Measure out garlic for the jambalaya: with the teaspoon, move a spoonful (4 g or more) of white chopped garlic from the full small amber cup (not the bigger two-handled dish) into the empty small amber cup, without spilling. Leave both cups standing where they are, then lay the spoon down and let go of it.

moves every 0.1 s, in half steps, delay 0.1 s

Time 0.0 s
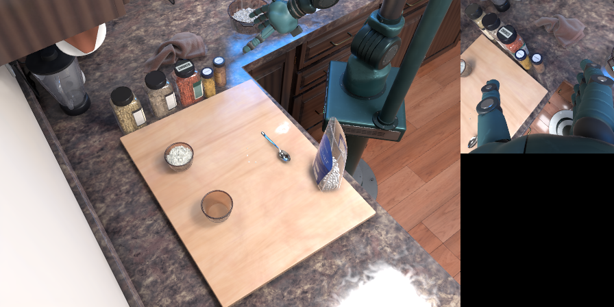C556 R510697491427567513529513595126t500424645i535574647m512574647r488574647l465574647

hold
Ri500503499l500503499
Ri500511495l500511495
Ri500517491l500517491
Ri500521487l500521487
Ri500517489l500517489
Ri500512492l500512492
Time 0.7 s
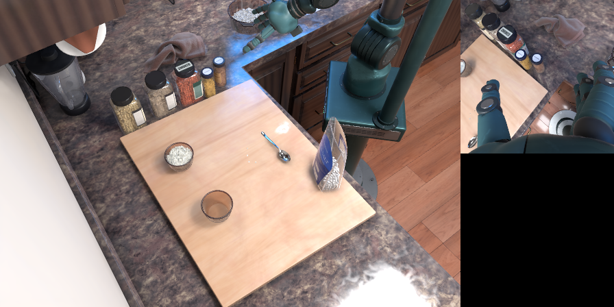C556 R510697491427567513529513595126t500424645i535595635m512574647r488574647l465595635

Ri500507494l500507494
Ri500504496l500504496
hold
R501502496501496499500t500504500m500496500r500496500
R501506490507490495500t500507500m500493500r500493500
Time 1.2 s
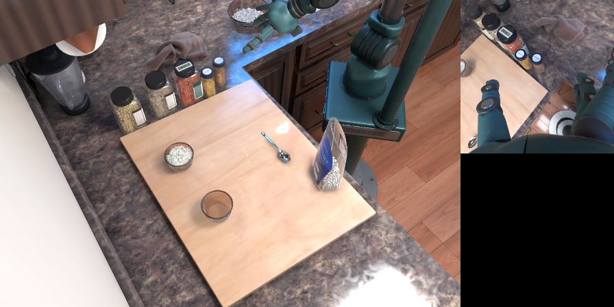C556 R510697491427567513529513595126t500424644i535602629m512574647r488574647l465602629

R505514480515480492500t500510500m500490500r500490500
R506522467521468489500t500511500m500490500r500490500
R510528457528458485500t500510499m500490499r500490499
R511532447533448482500t500508499m500489499r500489499
R512536440536442482500t500506500m500489500r500489500
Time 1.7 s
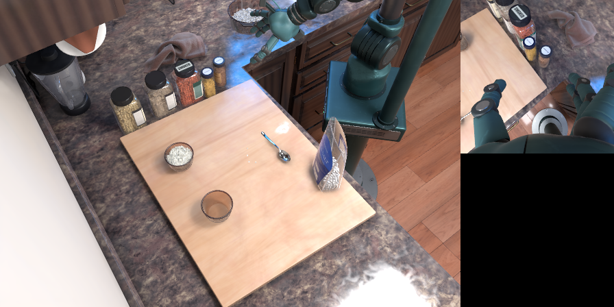C556 R512703482432573506499491600100t500438645i535602629m512557647r488557647l465602629

R512538440533440482500t500506499m500489500r500489500
R512538440532440483500t500507500m500489498r500489498
R510536442533438484500t500508499m500488493r500488493
R512536440532436486500t500509500m500489489r500489489
R512538440529436486500t500510499m500489486r500489486
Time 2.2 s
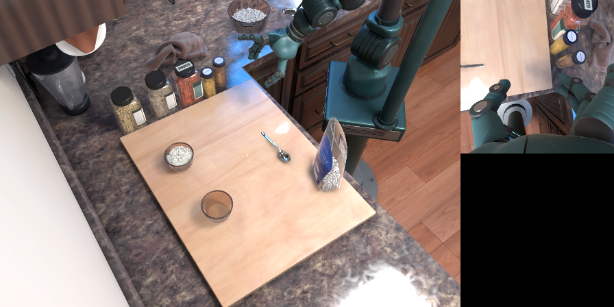C556 R515711469442581497452469582077t500445645i535602629m512540642r488540642l465602629

R512538443529436486500t500511496m500490490r500490490
R510538442528436488500t500511493m500490495r500490495
R510536442526434489500t500511490m500490499r500490499
R510538442524434489500t500510488m500489500r500489500
R512536440522434491500t500509489m500494500r500494500
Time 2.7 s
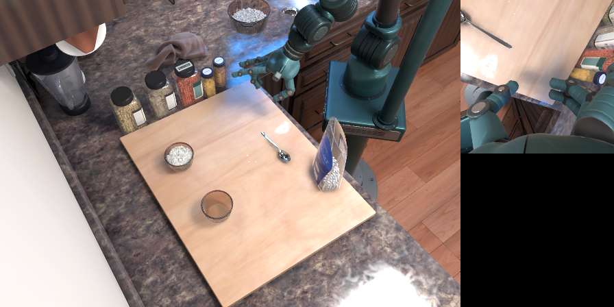C556 R518722452457589488412461529042t500462636i535602629m512523631r488523631l465602629

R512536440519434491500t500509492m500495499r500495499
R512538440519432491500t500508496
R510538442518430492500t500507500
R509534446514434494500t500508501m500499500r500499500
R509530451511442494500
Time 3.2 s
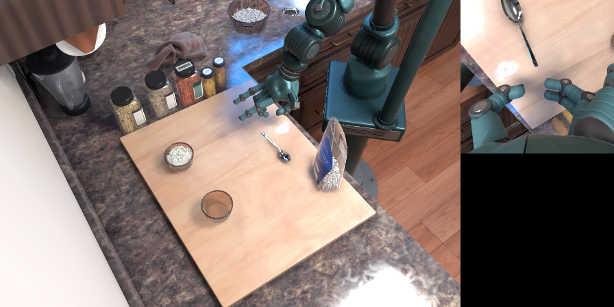C556 R521731437472594482411468469027t500473628i535602629m512518630r488518630l465602629

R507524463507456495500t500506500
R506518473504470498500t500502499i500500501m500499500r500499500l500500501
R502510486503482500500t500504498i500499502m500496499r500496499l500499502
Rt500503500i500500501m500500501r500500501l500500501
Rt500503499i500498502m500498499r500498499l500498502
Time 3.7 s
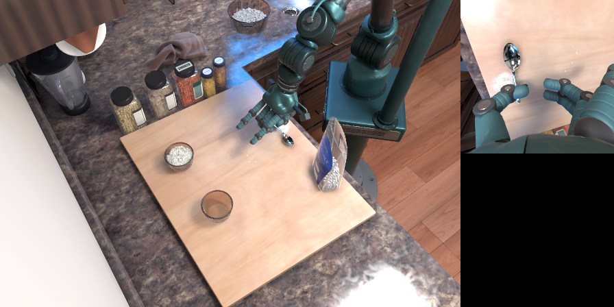C556 R522735431478596481421471447019t500478628i535603629m512516630r488516630l465603629

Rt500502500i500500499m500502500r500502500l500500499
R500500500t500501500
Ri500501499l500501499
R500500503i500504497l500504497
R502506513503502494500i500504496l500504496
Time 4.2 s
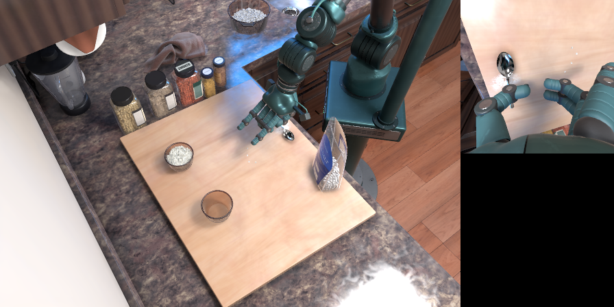C556 R522735431478596480420471447020t500480628i535600632m512518630r488518630l465600632

R504512528508502488500i500502498l500502498
R506520546516506482500
R508528562522506476500
R510534563523508475500
R507534558519506477500
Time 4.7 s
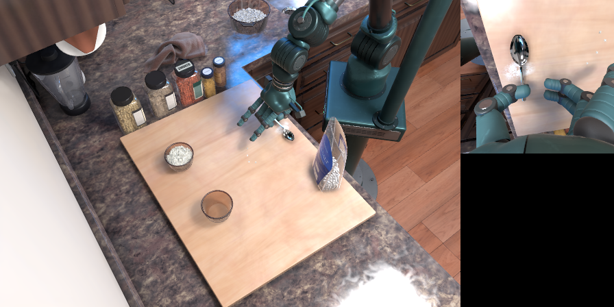C556 R524741443493600494415491448020t500480628i535603629m512518630r488518630l465603629

R506534535514504485500
R501534520507502493500
R502526504
R500518503
hold
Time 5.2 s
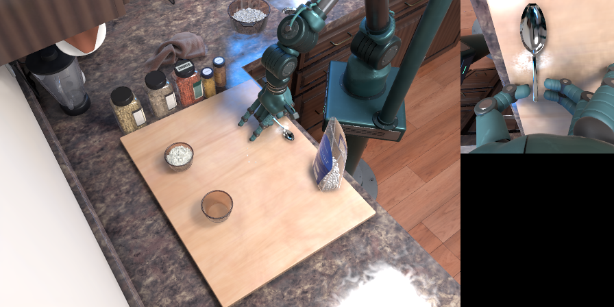C556 R525747448500600500414500449020t500480628i535603629m512518630r488518630l465603629

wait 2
Rt500500501
Rm500500501r500500501
hold
R499502499t500503500m500497500r500497500
Rt500505500m500495500r500495500
hold
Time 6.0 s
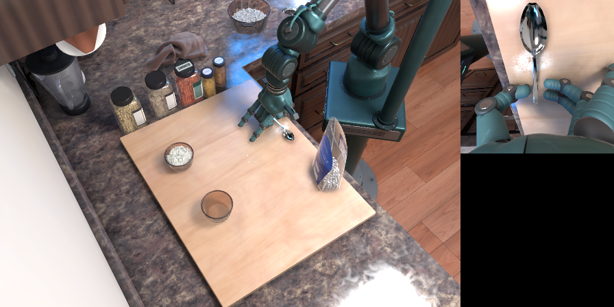C556 R525748448500600500414500449016t500481628i535603629m512516630r488516630l465603629

Rm500495500r500495500
Rt500503500m500495500r500495500
Rt500503500m500495500r500495500
Rt500503500m500495500r500495500
Rt500504500m500495500r500495500
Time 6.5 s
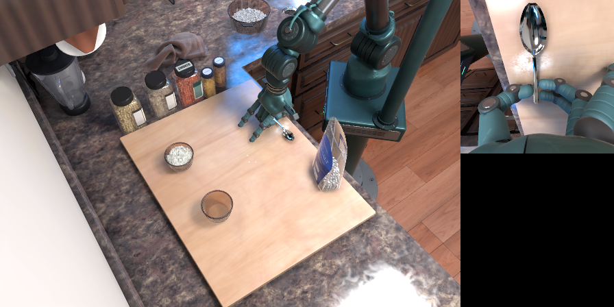C556 R525748448500600500414500449006t500485628i535603629m512510630r488510630l465603629

Rt500504500m500495500r500495500
Rt500500499i500499501m500500499r500500499
Rt500502498i500496504m500499498r500499498l500496504
Ri500494505l500494505
R500496500t500503499i500494505m500497499r500497499l500494505
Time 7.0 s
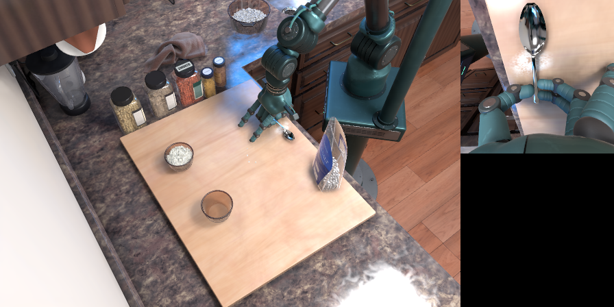C556 R525748448500600500414500449003t500486628i535601631m512508630r488508630l465601630

R500488500i500494505l500494505
R499474499497500503500i500494505m500498500l500494505
R494460497493500510500t500504498i500494504l500494505
R491456495488500516500i500496503m500498499r500497499
R490462493487500518500t500505497i500497502
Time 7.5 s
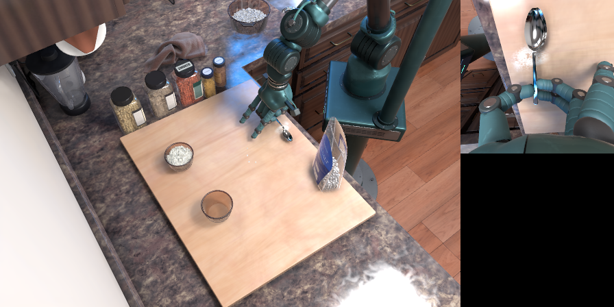C556 R524742448495600497414494450002t500487628i535592638m512506630r488507630l465593637

R491474495489500515500i500494504m500497499l500497502
Ri500495503
Ri500496503r500496499
R500500500i500497502l500498501
hold
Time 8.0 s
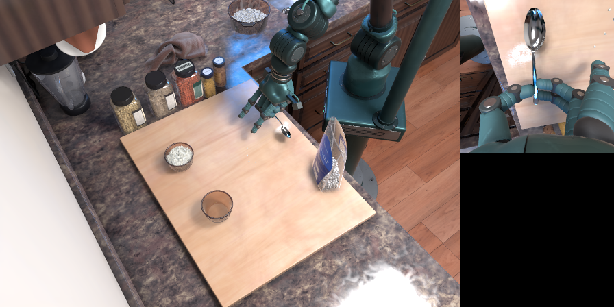C556 R523738447487599491415484450001t500487629i535587641m512506630r488507630l465589640

R496500499499498499500i500501500r500497499l500497501
R483500495497492500500i500501499m500498499l500497502
R464500489496484502500l500496502
R437498474493470507500t500504497i500502499l500495502
R415496462491456510500l500498501
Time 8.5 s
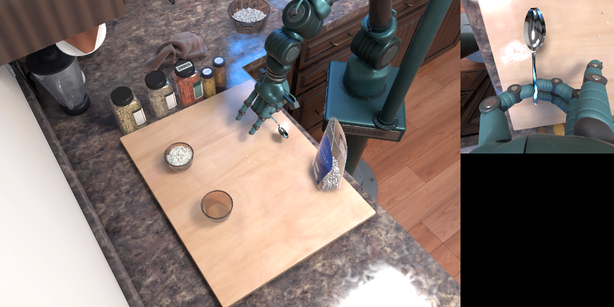C556 R516737444487598487421482442001t500487629i535584643m512506630r488507630l465583643

R402492453489446515500i500506496m500499499l500498501
R399488448488442516500r500498499l500498501
R399484442488440522500i500504497l500498501
R404478439488440525500
R412470436487438529500
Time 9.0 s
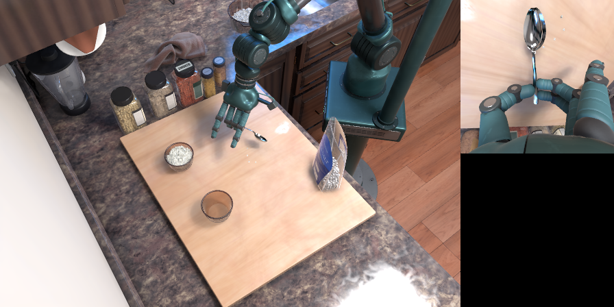C556 R494735432483595472456468416001t500487628i535586642m512506630r488507630l465581644

R417466434487438532500
R428462434490438534500
R435460432490438537500
R445456436490438537500
R449456437492438539500l500501499
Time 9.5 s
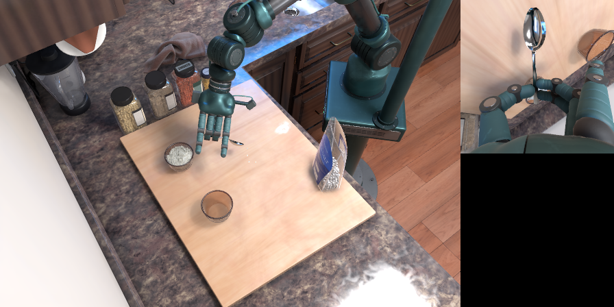C556 R473724414478585452522456413001t500487628i535586642m512506630r488507630l465581644

R458456439493440540500
R464458442493442543500
R472460450493442543500
R475464453495442544500
R480468457496442545500
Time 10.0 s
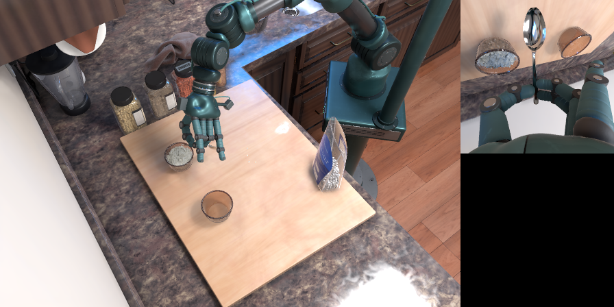C556 R466714401478575438570468436001t500487628i535586642m512506630r488507630l465582643

R484478461498444544500
R484484467496444545500
R486494471498446544500
R488500478496446545500
R491504483496452540500
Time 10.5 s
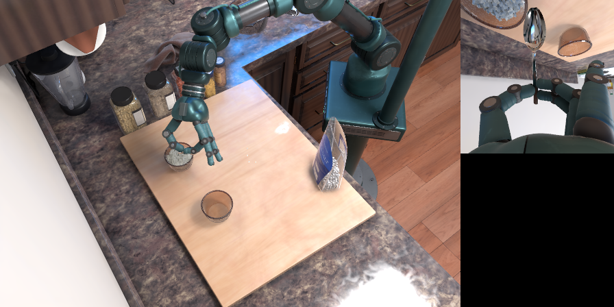C556 R462710391484566426598505483001t500487628i535586642m512506630r488507630l465582643

R491506492496464531500
R494504495497476521500
hold
R499500499500496503500
R500498500
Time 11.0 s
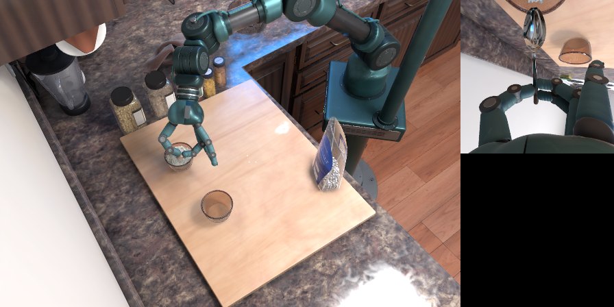C556 R460711390488562422598521502001t500487628i535586642m512506630r488507630l465582643

hold
hold
R500504500
R499510501499498499500
R499520504497496497500
R496530507496494496500
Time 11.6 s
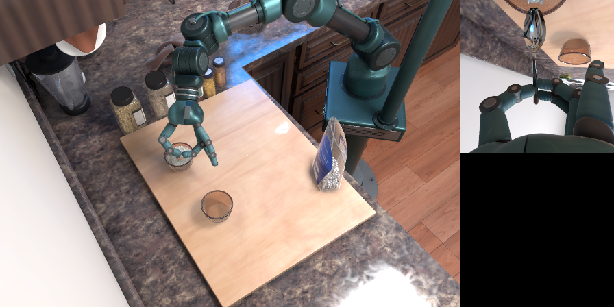C556 R460712390489561422598521503001t500487628i535586642m512506630r488507630l465582643

R496532510496494496500
R495534512496494496500
R498530509500494497500
R499530507506496500500
R500532503516498504500
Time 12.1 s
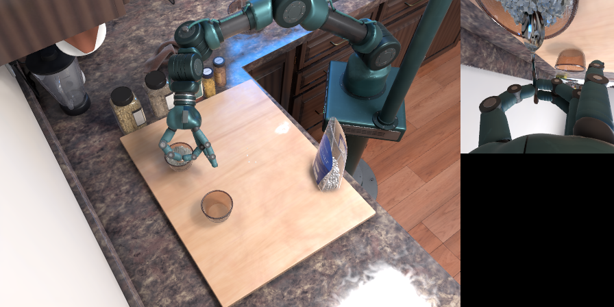C556 R459720393495561421598518508001t500487628i535586642m512506630r488507630l465582643

R501532496524498509500
R502532491532498510500
R503530494534498510500
R500526500534498510500
R499522504534498510500
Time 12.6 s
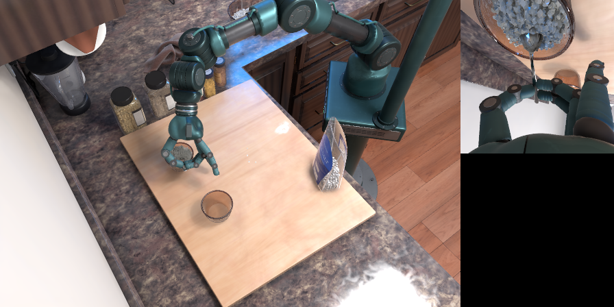C556 R460728392491576436596523514001t500487628i535586642m512506629r488507631l465582643

R499520504533498509500
R500516503532498510500
R500512500533498511500
R504508496534498513500
R507508493534498513500
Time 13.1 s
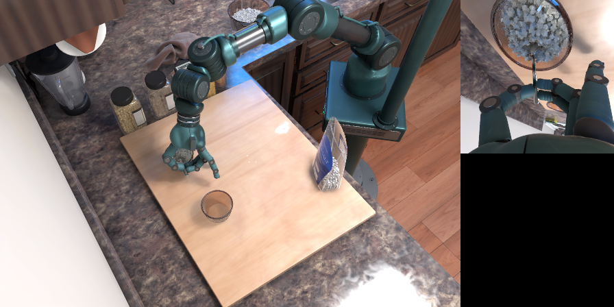C556 R459732393484591462593526524002t500487628i535586642m512506630r488507630l465582643

R508506491533496514500
R508500488529494513500
R508494488523494510500
R508488491517496508500
R508480491510498507500
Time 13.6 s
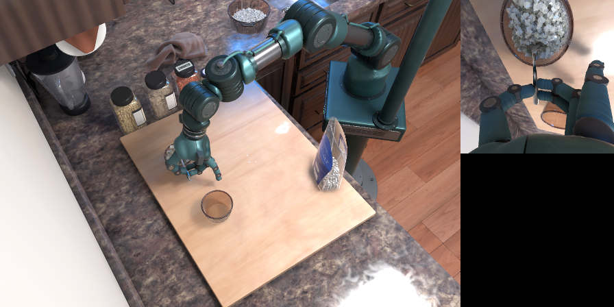C556 R461732391478596480590528534002t500487628i535586642m512506631r488507630l465582643

R505476494506498505500
R504474493
R503480494
R501486496501500501500
R501492499
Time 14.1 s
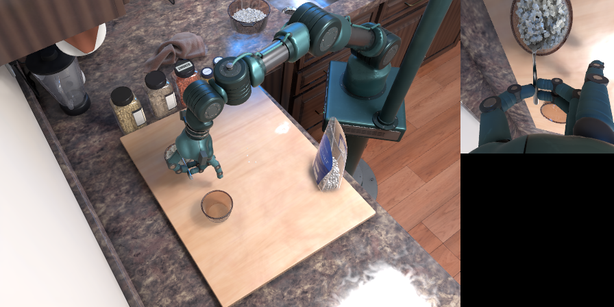C556 R462727390475595484589529536002t500487628i535586642m512506631r488507630l465582643

hold
hold
hold
hold
R505500494500498500500
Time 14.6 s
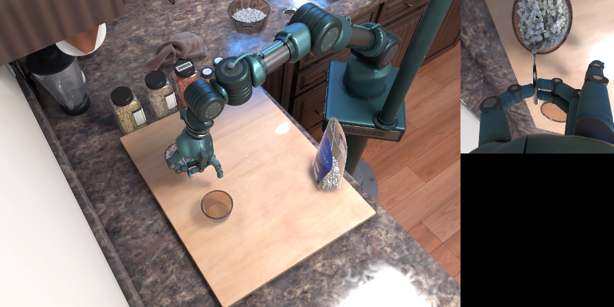C556 R462727390475595484589529536002t500487628i535586642m512506631r488507630l465582643

R512500487500496500500
R523500475500494500500t500505497r500498500
R531500463500492500500
R543500450500490500500
R553500440500488500500
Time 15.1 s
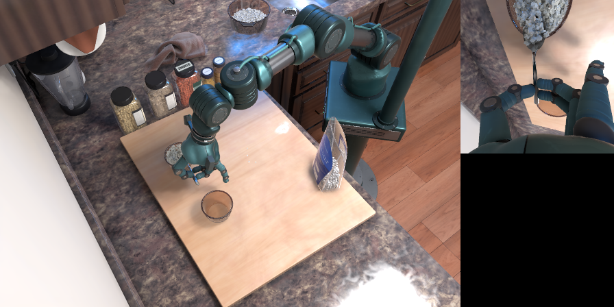C556 R467727384476595483587529540002t500487628i535586642m512507631r488508631l465582643

R558500434499488499500
R559500432499486499500
R559500432499486499500
R559500432500486500500
R559502432500486500500
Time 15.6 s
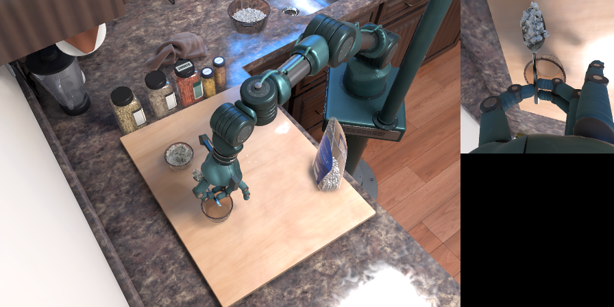C556 R483727366478595480581529550002t500487628i535586642m512507631r488508631l465582643

R557500435500488500500
R547500448499490499500
R541500456499490499500
R526500469
R517500478500496500500
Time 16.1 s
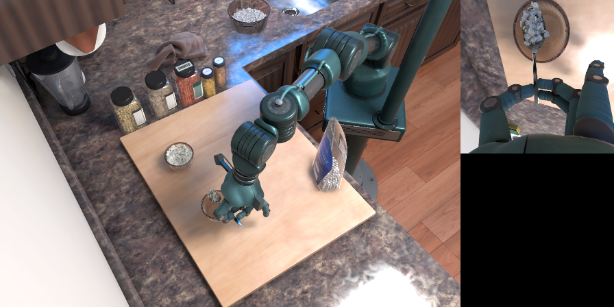C556 R494727354481595477577529557002t500487628i535586642m512507631r488508631l465582643

R508500491500498500500
hold
R500500500
hold
hold
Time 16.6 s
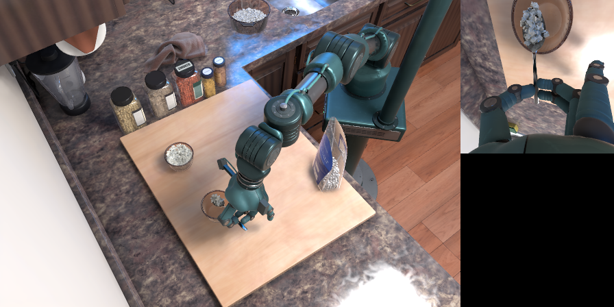C556 R496727352481595477576529558002t500487628i535586642m512507631r488508631l465582643

hold
hold
R499500501496500499500
R497500500490502496500
R496496502480506492500
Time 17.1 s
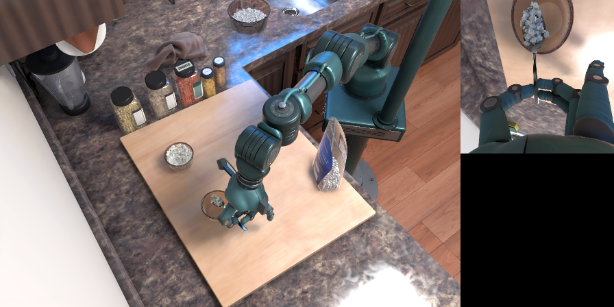C556 R496727352481595476576530557002t500487628i535586642m512507631r488508631l465582643

R496492502470506489500
R492486506463508485500
R490486507462508482500
R489484512464508480500
R488484513465508479500
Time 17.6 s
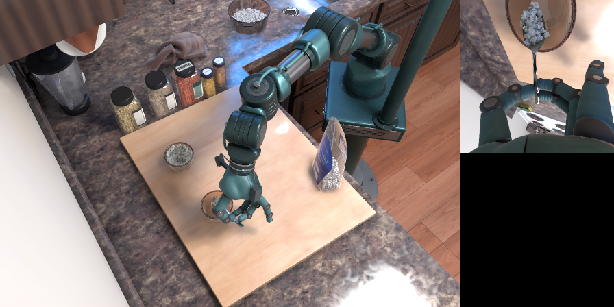C556 R494724352489587453583534544002t500487628i535586642m512507631r488508631l465582643

R486482515467508477500
R484484515467506477500
R484486518467504477500
R482488519467504477500
R484488520467504477500
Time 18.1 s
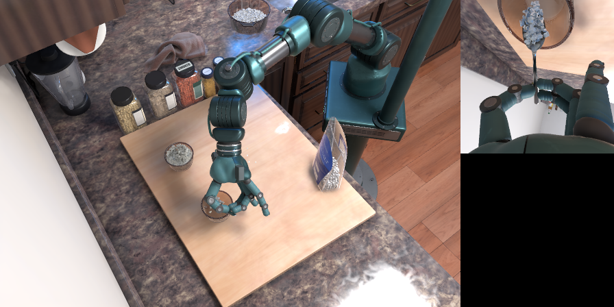C556 R491720356500572430591528530002t500487628i535586642m512507631r488508631l465582643

R483490522465504476500
R484490523467502477500t500504498i500505497r500496498
R481492523467502477500
R483492525468500479500
R483496525468500479500
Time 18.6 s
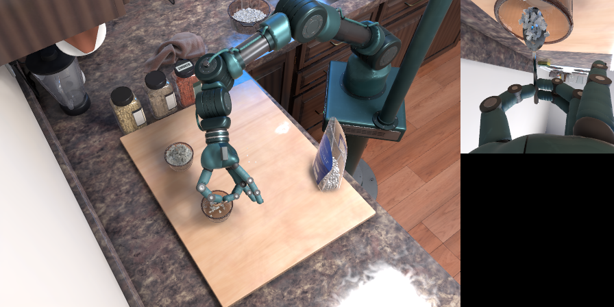C556 R486717361511545411597515520002t500487628i535590640m512507631r488508631l465582643

R487496520475500483500
R491500513482500487500
R495498506490500493500
R499500501
hold
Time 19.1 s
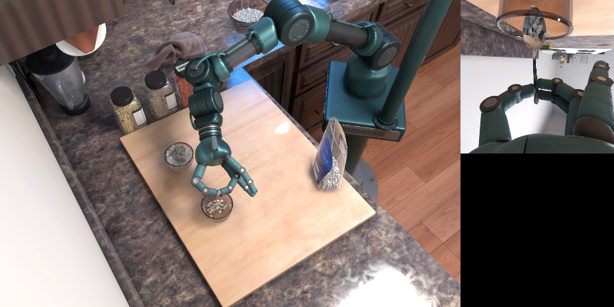C556 R484716364514531406598509518001t500487628i535590639m512507631r488508631l465582643

hold
hold
hold
hold
R503494494507500507500
R507488490516500515500
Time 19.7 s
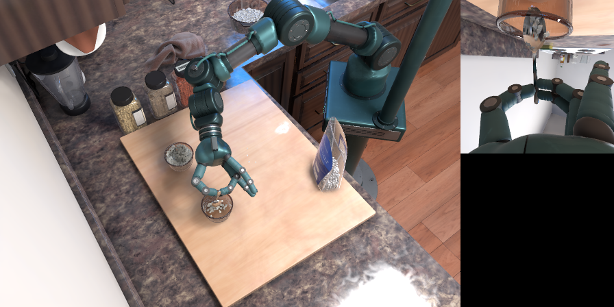C556 R484716364514531406598509518001t500487628i535590639m512507631r488508631l465582643

R515482481528500526500
R516486477538500532500
R520492475546498539500
R515506481548496542500
R515516484551494542500
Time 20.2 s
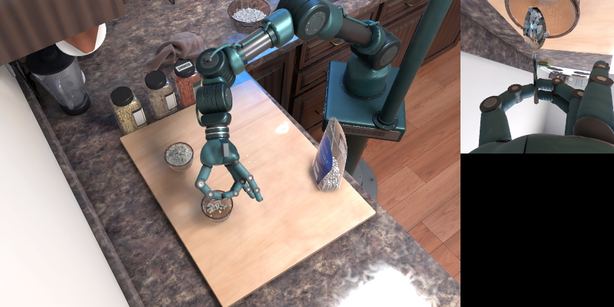C556 R487714360505555417594525523001t500487629i535590639m512507631r488507631l465582643

R509526490554494539500
R504530493555494535500
R497534497558496532500
R487534502556498525500
R485530505556500519500
